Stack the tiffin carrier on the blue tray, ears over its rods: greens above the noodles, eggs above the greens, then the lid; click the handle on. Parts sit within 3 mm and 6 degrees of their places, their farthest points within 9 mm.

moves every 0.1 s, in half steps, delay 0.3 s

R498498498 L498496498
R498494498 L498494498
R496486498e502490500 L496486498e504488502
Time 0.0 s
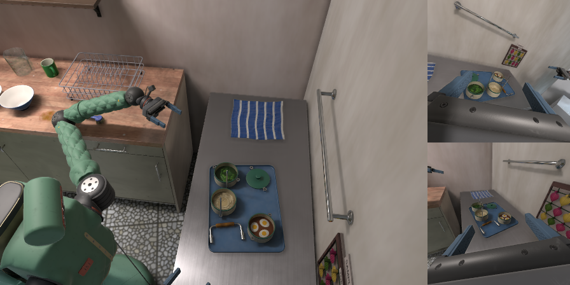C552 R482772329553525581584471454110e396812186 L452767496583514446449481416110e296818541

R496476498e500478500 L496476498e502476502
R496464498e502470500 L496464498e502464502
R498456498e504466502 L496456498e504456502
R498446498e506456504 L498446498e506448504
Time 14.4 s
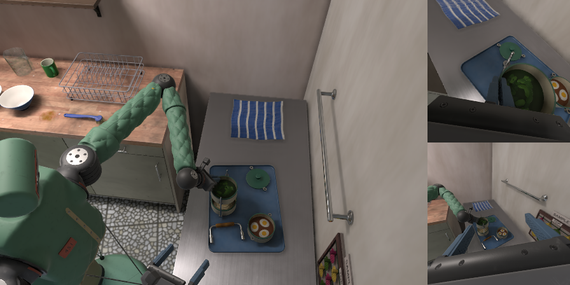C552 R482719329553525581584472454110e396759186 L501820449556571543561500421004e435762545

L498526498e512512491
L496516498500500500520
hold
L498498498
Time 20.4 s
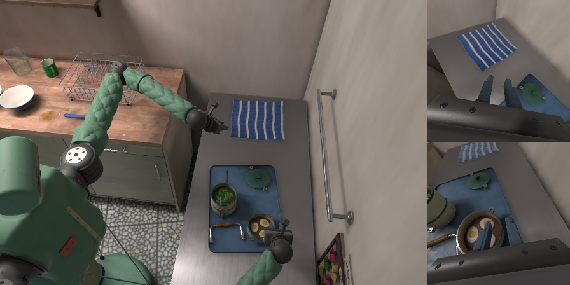C552 R564836402508564576599500490030e463801276 L510794510556571543561500421024e378756562

R498516504
hold
hold
R496496498500500500470
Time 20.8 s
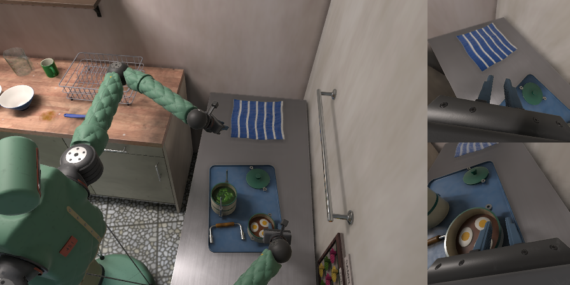C552 R564843405507564576600500491030e463804280 L510795510556571543561500421024e379756562

hold
hold
hold
hold
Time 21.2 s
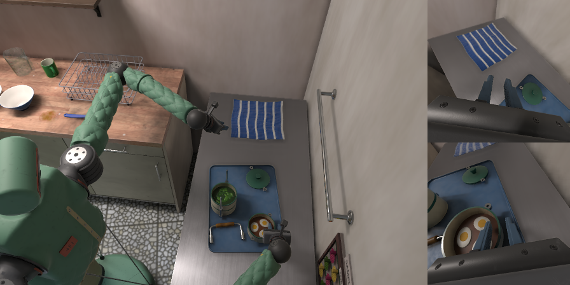C552 R564844405507564576600500491008e463804280 L510794510556571543561500421024e379756562

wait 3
R498484500
R498470500
R496442500500498500500
R494418498500494500500
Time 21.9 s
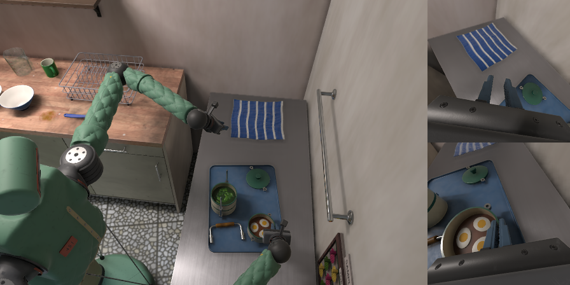C552 R564843405507564576600500491005e463803280 L510794510556571543561500421024e379756562

R488396505500490500500
R481392513500486502500
R469398528500484502500
R460404540502484502500
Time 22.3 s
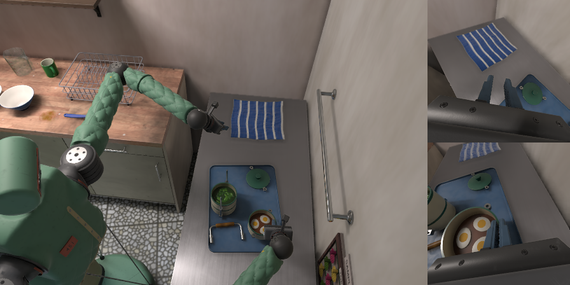C552 R564832405506565576600499493005e465799279 L510794510556571543561500421024e378756562

R451412551502484500500
R445418555500484500500
R441426557500484500500
R437430562500484502500
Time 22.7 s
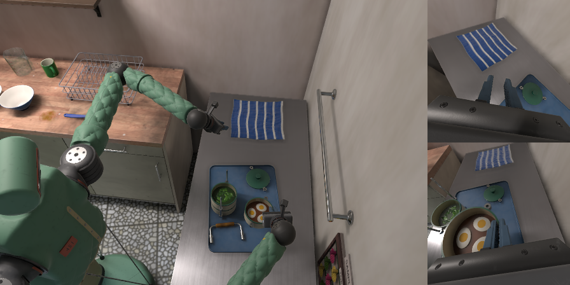C552 R556810414496564576600500506005e469787282 L510795510556571543561500421024e378756562

R433434564500484502500
R431438564500484502500
R427444564502482500500
R423450562502482500500
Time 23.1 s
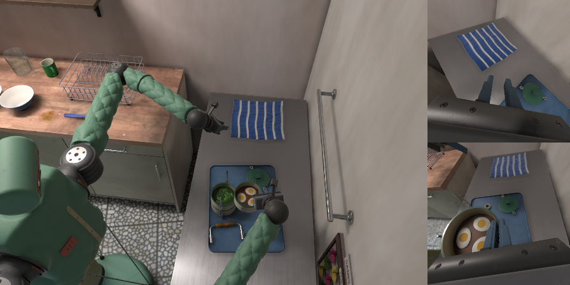C552 R545797425488565575599500516005e471782286 L510794510556571543561500421024e378756562

R419468555500484502500
R420484544500486502500
R439506527500488500500
R467520512
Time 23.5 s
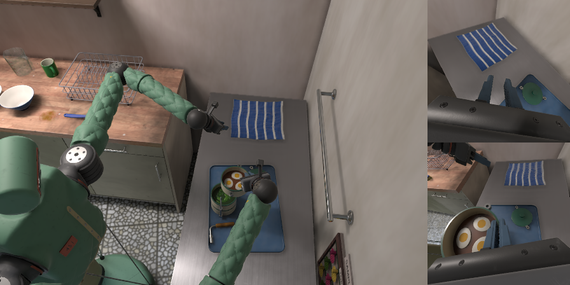C552 R528787440478565573596500529005e473777295 L510794510556571543561500421024e379756562

R486522501
R494512498500500502500
R496504498
R496500498
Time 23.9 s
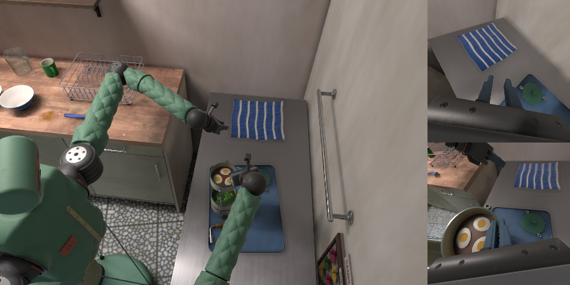C552 R520790444474565572594499534005e472780296 L510794510556571543561500421024e379756562

hold
hold
hold
R500508496
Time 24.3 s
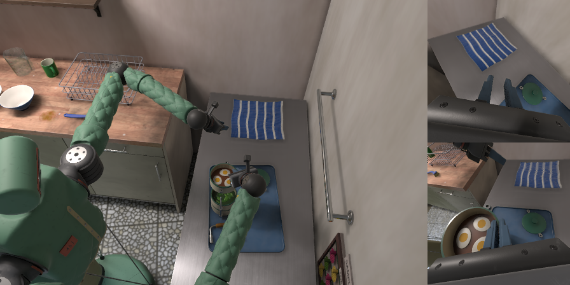C552 R520792444474565572594500534005e472781296 L510794510556571543561500421024e379756562

R500522496500502502500
R500538498
R498546498500502500500
R498542498
R496530496
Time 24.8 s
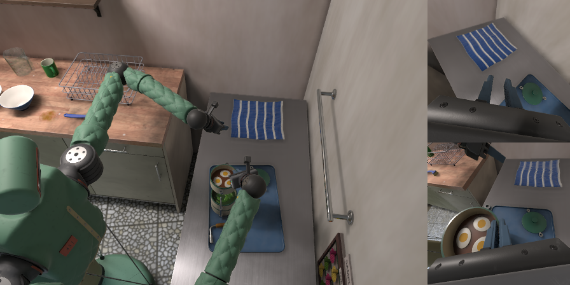C552 R520795444474564572594500533005e472784296 L510794510556571543561500421024e379756562

R496522498
R496520498
R498530498
R498544498
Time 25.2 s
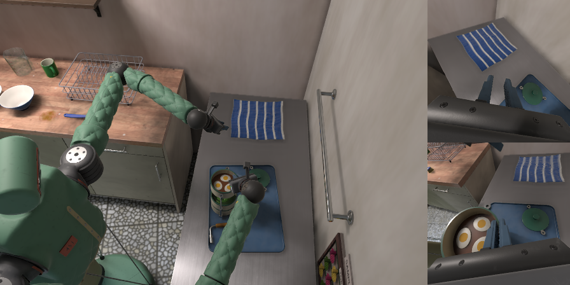C552 R521803444475565572594500533005e471787296 L510794510556571543561500421024e379756562

R498550498
R496544498
R496528496
R496518498500500500519
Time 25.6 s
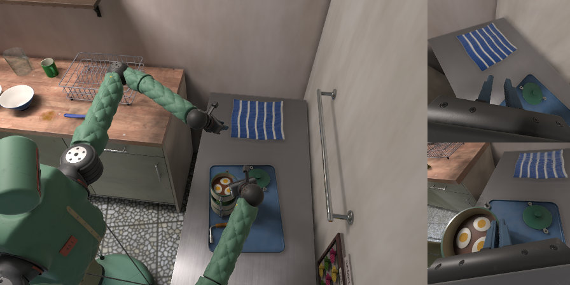C552 R521813444475564572594500533005e469793296 L510794510556571543561500421024e379756562

hold
R498498498
hold
R498498498
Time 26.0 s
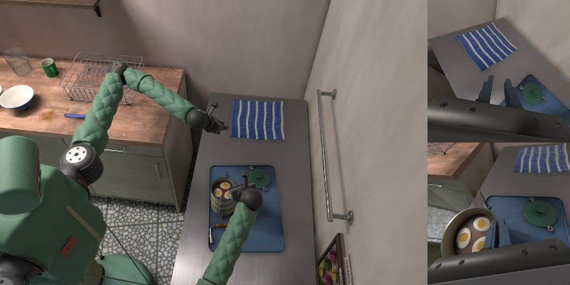C552 R520819444475564572594499533019e469796296 L510794510556571543561500421024e379756562

hold
hold
hold
R498486494
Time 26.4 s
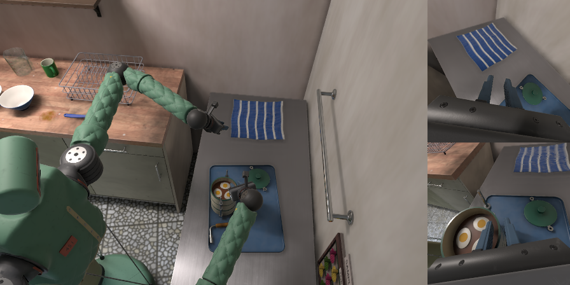C552 R521819444475564572594500533024e469796296 L510794510556571543561500421024e379756562

R501472490
R507452482
R515444481500504500524
R544462498500510500500
R569496522500518500500
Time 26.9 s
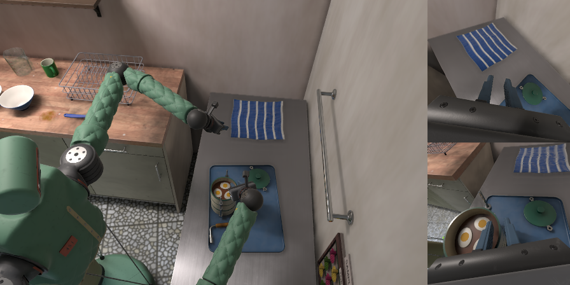C552 R521816443475564572594500533024e469793295 L510794510556571543561500421024e379756562

R579528544498522500500
R577544554498524500500
R565554558498526498500
R555562559498528498500
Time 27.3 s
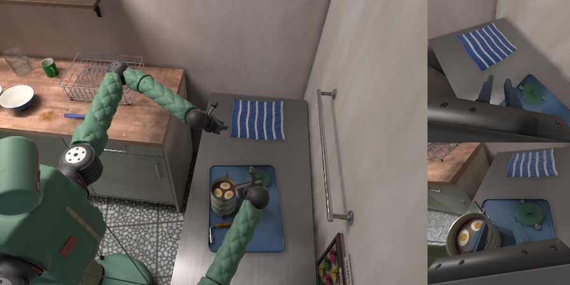C552 R532811444481565574597500524048e471790301 L510794510556571543561500421024e379756562

R545568562498526498500
R535568560498524498500
R525562555498522498500
R517552545498518498500
